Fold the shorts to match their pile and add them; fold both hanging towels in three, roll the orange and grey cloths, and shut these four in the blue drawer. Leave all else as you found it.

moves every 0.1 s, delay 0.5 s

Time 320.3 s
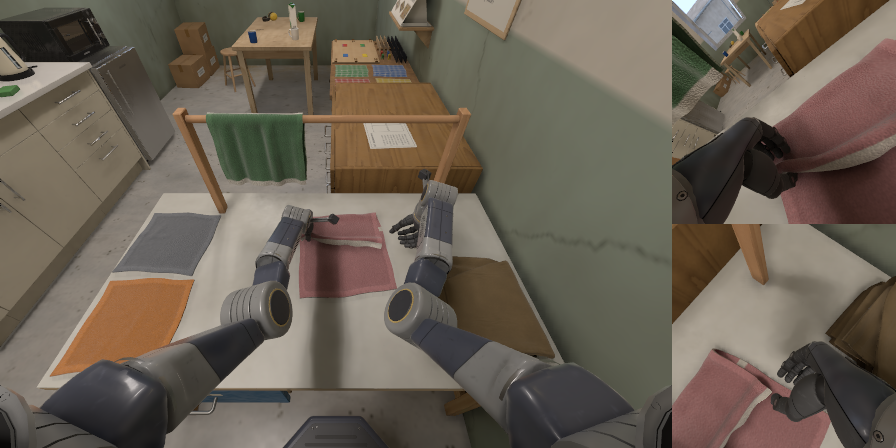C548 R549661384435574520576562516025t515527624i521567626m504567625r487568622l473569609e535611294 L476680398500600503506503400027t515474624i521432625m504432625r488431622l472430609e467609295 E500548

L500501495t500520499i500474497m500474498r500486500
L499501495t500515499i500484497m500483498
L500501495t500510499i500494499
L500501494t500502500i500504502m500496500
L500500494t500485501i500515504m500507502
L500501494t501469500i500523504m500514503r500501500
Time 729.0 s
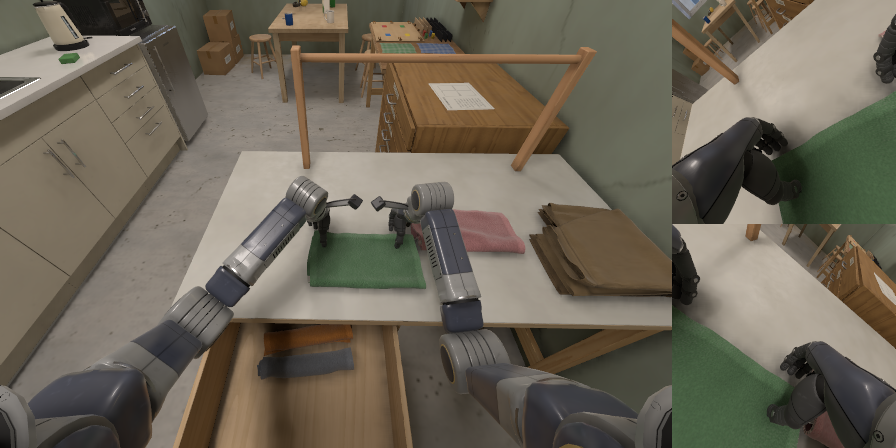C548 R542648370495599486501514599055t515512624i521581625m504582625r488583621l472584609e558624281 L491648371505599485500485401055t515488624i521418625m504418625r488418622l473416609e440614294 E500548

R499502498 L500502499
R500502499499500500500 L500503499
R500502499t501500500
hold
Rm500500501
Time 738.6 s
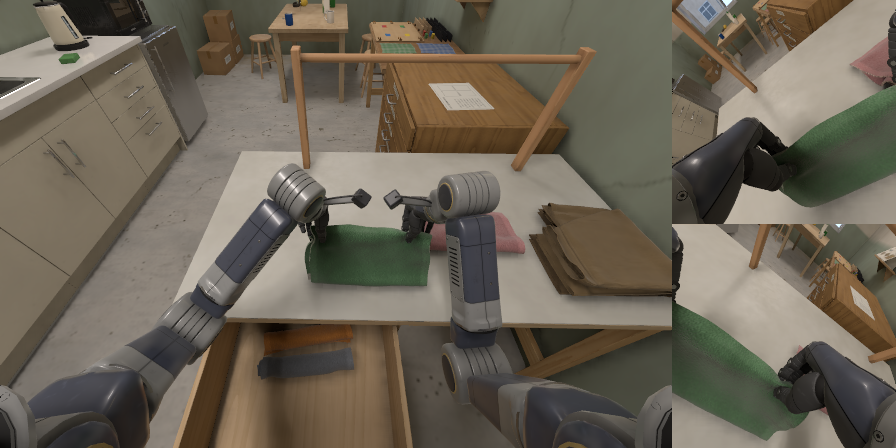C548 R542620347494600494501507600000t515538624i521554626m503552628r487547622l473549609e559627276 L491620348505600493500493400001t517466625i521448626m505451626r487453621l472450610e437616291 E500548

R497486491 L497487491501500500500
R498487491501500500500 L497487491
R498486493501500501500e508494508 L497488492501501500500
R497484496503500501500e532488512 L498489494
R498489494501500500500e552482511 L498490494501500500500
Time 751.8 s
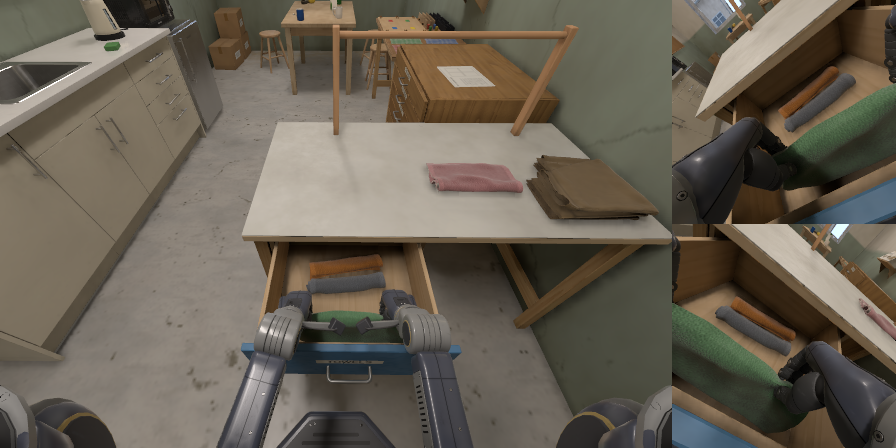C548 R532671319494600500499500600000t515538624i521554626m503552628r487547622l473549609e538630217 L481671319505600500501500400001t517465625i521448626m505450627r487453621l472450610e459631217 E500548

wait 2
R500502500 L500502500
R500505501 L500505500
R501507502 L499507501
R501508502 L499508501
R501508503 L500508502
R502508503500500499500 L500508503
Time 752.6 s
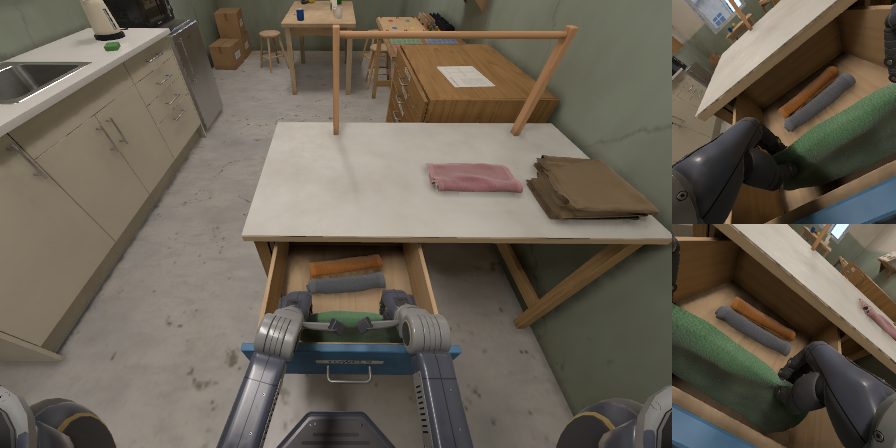C548 R532671319494600500499500600000t515538624i521554626m503552628r487547622l473549609e538630217 L481671319505600500501500400001t517465625i521448626m505450626r487453621l472450610e459631217 E500548

R502507504 L499508504
R501507506 L499508505499500500500
R501508508 L499507508
R501508509499500500500 L499507509
R500508509 L500508509
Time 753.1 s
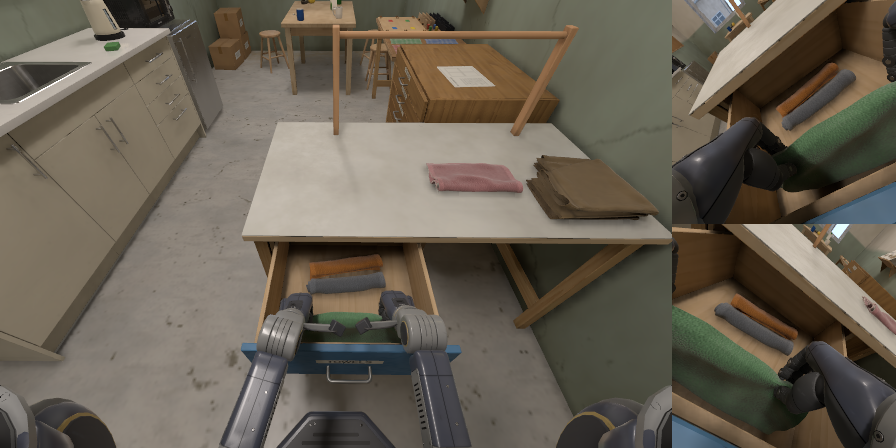C548 R532676321495600500499500600000t515538624i521554626m503552628r487547622l473549609e539631218 L481676320505600500501500400001t517465625i521448626m505450627r487453621l472450610e458631218 E500548

R500508509 L500508509499500500500
R500508509499500500500 L499508510
R500508509 L499508509499500500500
R500509509498500500500 L499509509498500500500
R500509509 L499509509
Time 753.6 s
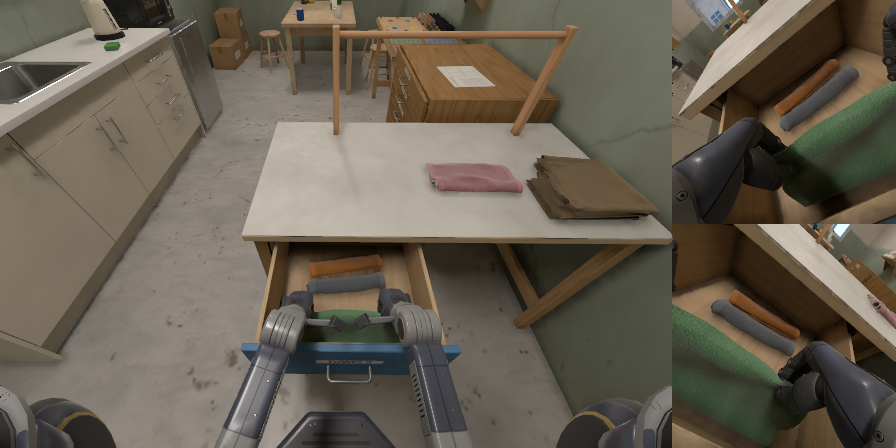C548 R532680325495600499499501600000t515538624i521554626m503552628r487547622l473549609e542633223 L481680324505600499501499400001t517465625i521448626m505450626r487453621l472450610e455633224 E500548

R500509509498500500500 L500509509498500500500
R501509508 L500509508
R501509508499501500500 L499509508498500500500
R500508508498501500500 L499509508
R500508508498500500500 L499508508498500500500
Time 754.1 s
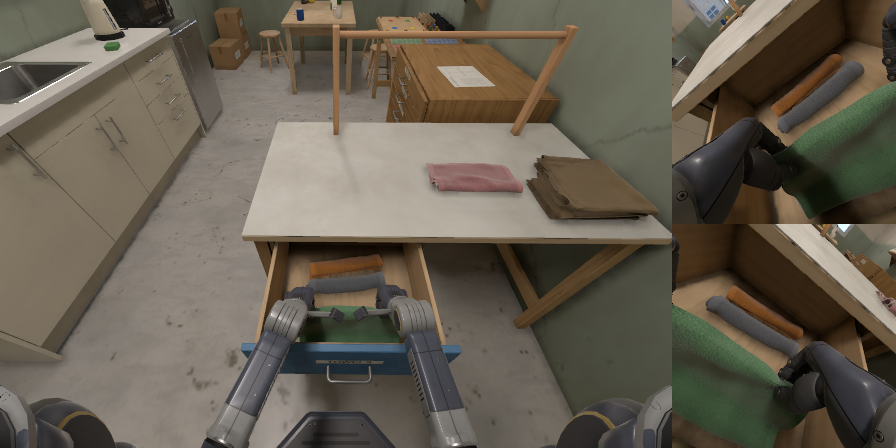C548 R532686331495600496499504600000t515538624i521554626m503552628r487547622l473549609e548635229 L481686330505600496501496400001t517465625i521448626m505451626r487453621l472450610e449635232 E500548

R500509508 L500508508
R500508508499500500500 L500508507499500500500
R500507507498500500500 L499508507498500500500
R500507506498500500500 L499508507
R501507506498500500500 L499507506499500500500e490497517
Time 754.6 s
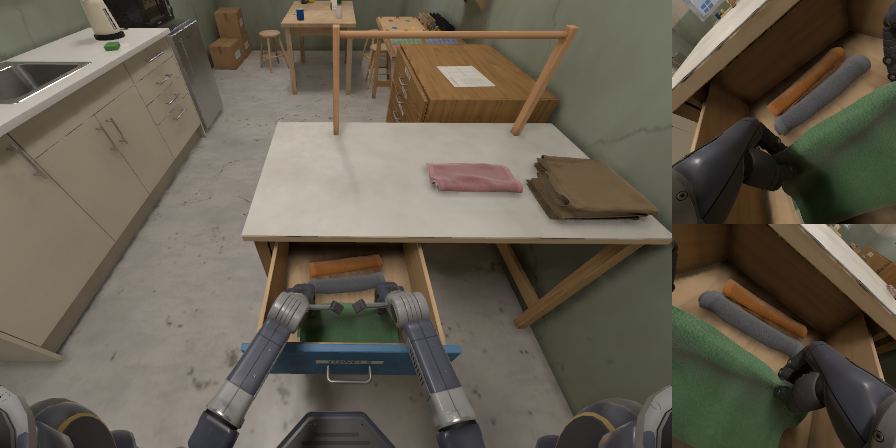C548 R532691336495600492499507600000t515538624i521554626m503552628r487547622l473549609e553636237 L481691334505600492501492400001t517465625i521448626m505451626r487453621l472450610e442636241 E500548

R501507506 L500506505499500500500e491497516
R500506505499500500500 L499506506499500501500e494497514
R500505505499500500500 L499505505499500500500
R500504504499500500500 L499504503499500500500
R500503502 L499503502
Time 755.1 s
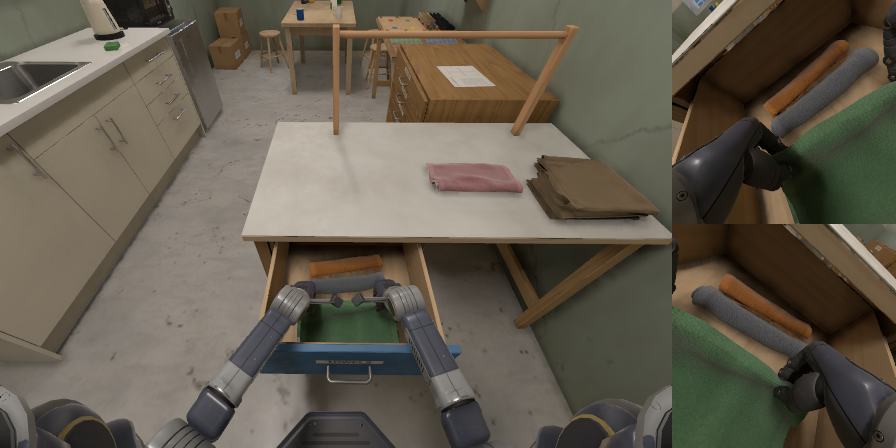C548 R532695340495599489499511599000t515538624i521554626m503552628r487547622l473549609e558636243 L481695338505599490501490401001t517465625i521448626m505451626r487453621l472450610e437635249 E500548

L500501500
hold
hold
hold
R501501500499500500500 L500501500499500500500
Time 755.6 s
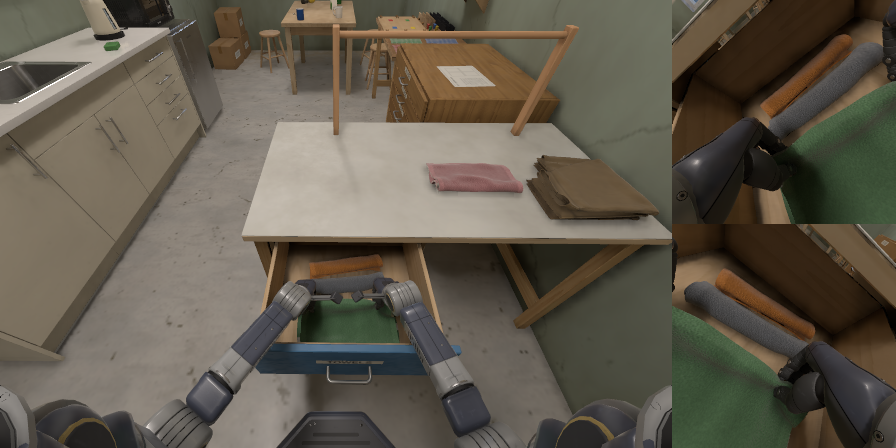C548 R532698342495599488499512599000t515538624i521554626m503552628r487547622l473549609e560635248 L481698340505599488501488401001t517465625i521448626m505451626r487453621l472450610e435634254 E500548

R501503501 L500503501498500500500
R500504502498500499500 L499504502498500500500
R500504503 L499505503
R500505503498500500500 L500505502498500500500
R500505503 L500505503498500500500
R500505503498500500500 L499505503498500500500
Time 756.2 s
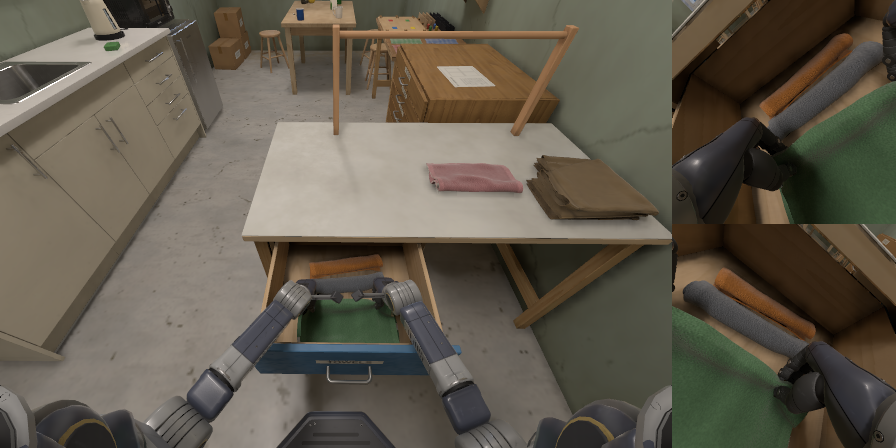C548 R532699342495599488499512599000t515538624i521554626m503552628r487547622l473549609e560635249 L481699341505599487501487401001t517465625i521448626m505451626r487453621l472450610e435633256 E500548

R501505503 L499505502498500500500
R500505503498500500500 L499505502
R500504502 L499504501499500500500
L499503500499500500500
hold
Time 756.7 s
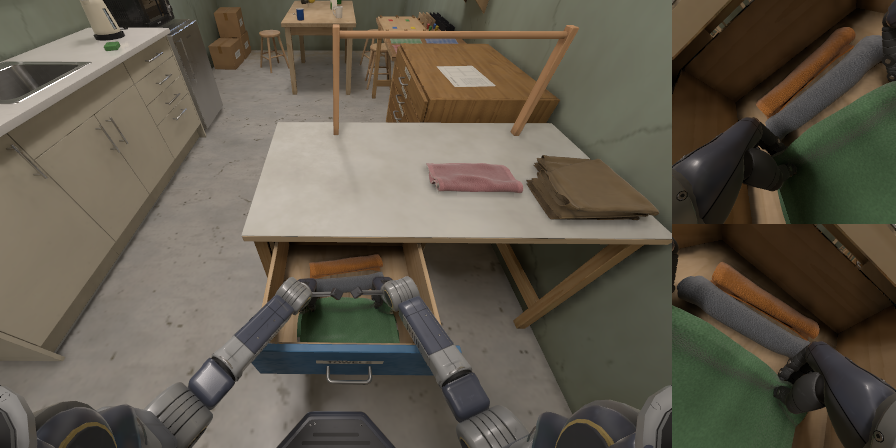C548 R532701344495599484499516599000t515538624i521554626m503552628r487547622l473549609e562634254 L481701343505599484501484401001t517465625i521448626m505451626r487453621l472450610e434632261 E500548

hold
hold
hold
R500500499t505538479i498478489m502486491r500503500l499502500 Lt503459478i497524488m500511493r500497501l499498500
R500500500499499499500t502517492i499495496m501502497r499511501l497513502 L499503498t500480492i499502499m499496498r500491501l497489501
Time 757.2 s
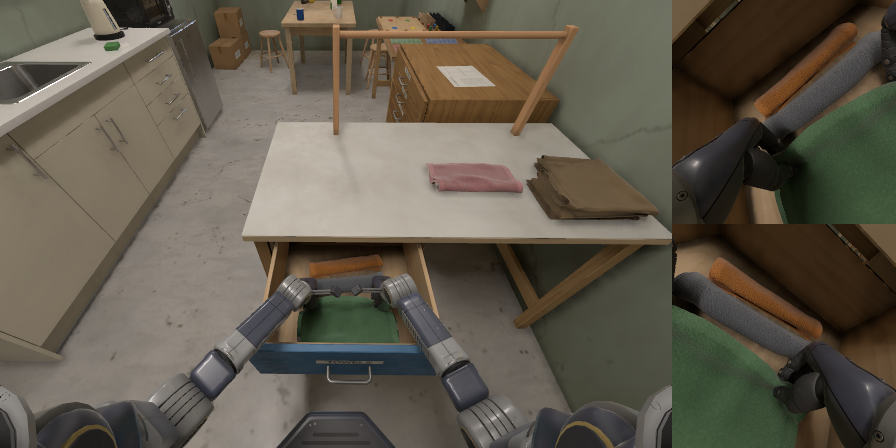C548 R532703346495598483499517599000t515538624i521554626m503552628r487547622l473549609e563633256 L481703344506598483501482402001t517465625i521448626m505451626r487453621l472450610e434631263 E500548

Rt500490500i500515500m500515499r499521501l499520501 Lt498507499i500484500m499476502r498475501l498478501
R500499499t500479501i500518500m500523498r500523500l500524500 L499502498t498518500i499478499m500476499r499473500l500476500
R500499498t500475501i499521499m500521498r501515499 L499500498t497523500i499478497m500480498r500480500
Rt499482500m500512498r501509499l501509499 L500499497t498522500i499484497m500490498r501491499l501490499
R500499497t500494500i500506500r500506499l501506499 Lt499509500i500495500m500496500l501495499
Rt500501500i501500500m500499500 L501499498t500500501l501497499
R500499498r500503500 L500498498i501503501m500501500
R500498498 L500498498t501496500
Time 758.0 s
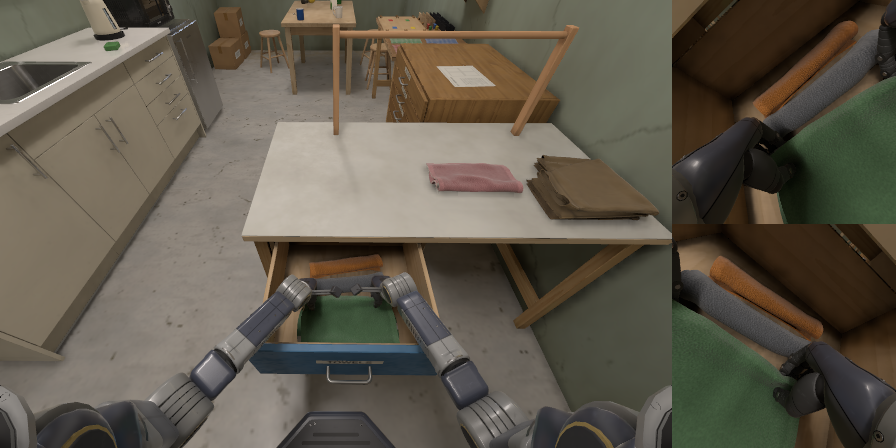C548 R532703346496598482499518598027t516526624i521568626m504570626r487568623l471571610e563633257 L481703344505598482501482402028t516473624i521431626m504429626r486428622l471428610e434632263 E500548

Ri500499500 Lt500498500i500501500
R500498499 L500498498
R499498499
R499498498 L500498499
R500498498 L500498499
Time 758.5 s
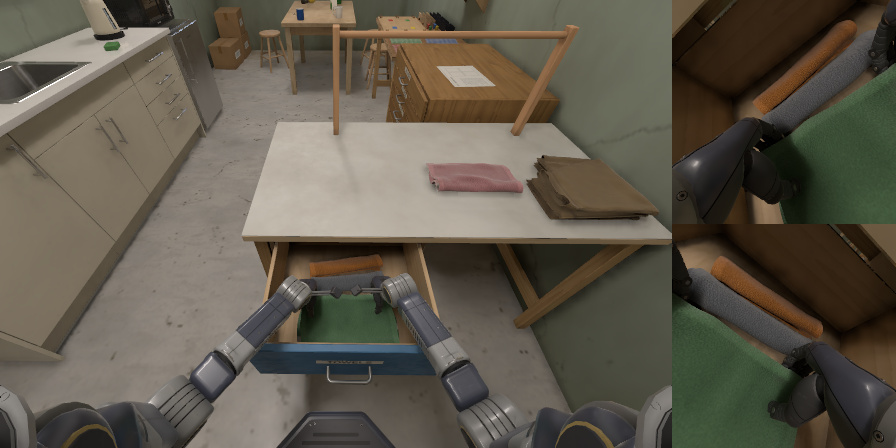C548 R532703345496598482499518598044t515517624i521577625m504576625r487576622l472579609e563634256 L481703343506598482501482402046t515484625i521423625m504423625r487423621l472421609e434632262 E500548

R500497499 L500497499
R500497500e504499503 L500497499
R500496501 L500496500
R500495502501500500500 L500495502501500500500
R500494502502500501500 L500494503502499500500
